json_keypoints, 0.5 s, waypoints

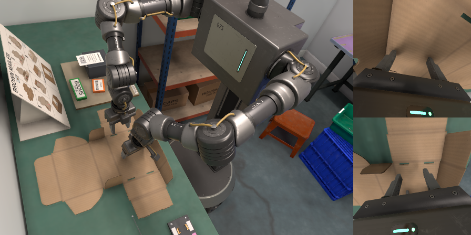R 521 -99 63, 0 0 -100, -100 1 0, 56. L 518 1 18, 0 -29 -96, 100 0 0, 80. Camera 859 498 973, -48 -44 -76, -79 59 16
{"right": {"points": [521.5, -98.9, 183.0, 559.2, -99.2, 62.9, 483.2, -98.7, 63.1]}, "left": {"points": [518.2, 35.8, 133.3, 567.7, 0.8, 18.2, 467.5, 1.0, 18.7]}}

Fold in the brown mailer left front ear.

{"right": {"points": [541.7, -82.3, 165.7, 580.7, -62.3, 48.6, 511.2, -54.6, 47.6]}, "left": {"points": [504.3, 78.5, 211.6, 553.0, 52.5, 93.8, 453.0, 59.9, 93.5]}}
